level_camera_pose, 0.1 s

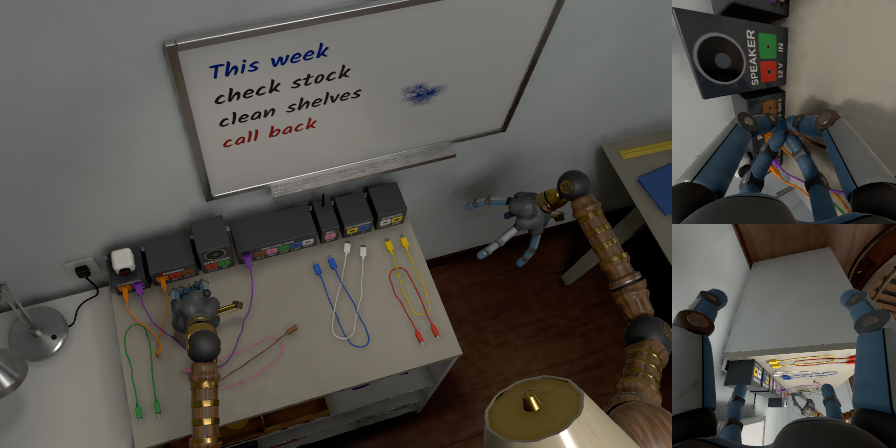R 531 1660 870, -50 86 -6, -52 -35 -77, 195, tips 0 -110 179, 109 0 179, 0 109 179, -109 0 179. L -329 1695 687, -28 62 74, 81 56 -16, 7, tips 0 17 177, 9 2 173, -2 -10 173, -18 -3 178. Base. Camera 1755, 4 88 47, 100 -4 0
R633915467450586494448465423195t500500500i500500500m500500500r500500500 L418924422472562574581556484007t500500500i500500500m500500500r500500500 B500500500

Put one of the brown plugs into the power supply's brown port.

L417924423472562573581556484000t500491495i498498499m502502499r512510494
